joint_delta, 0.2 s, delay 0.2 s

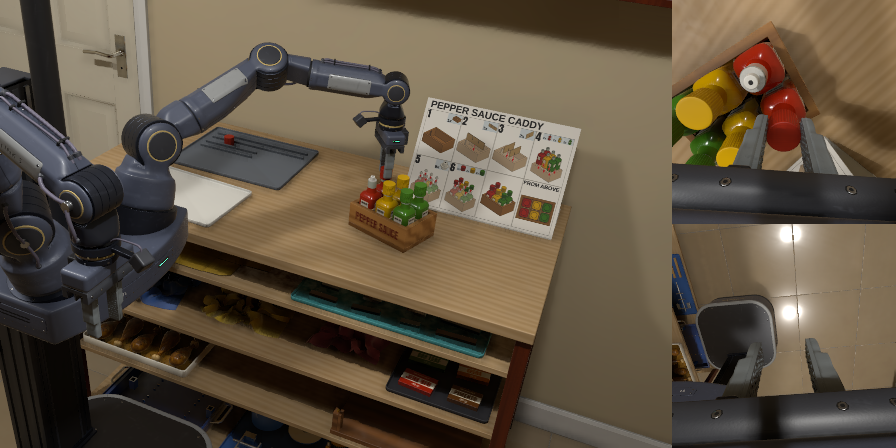R joints -49 1 -61 111 -20 66 -4, 350 -330 242, 0 0 -100, 0 -100 0, 40. L joints 56 51 49 48 -55 85 -166, 495 596 146, -1 0 -100, -58 81 1, 30. Torso joints 583. Base. Camera 984 -1031 962, -30 81 -50, 92 39 7

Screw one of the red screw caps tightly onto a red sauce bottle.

L503500503505499494472470 B500500500
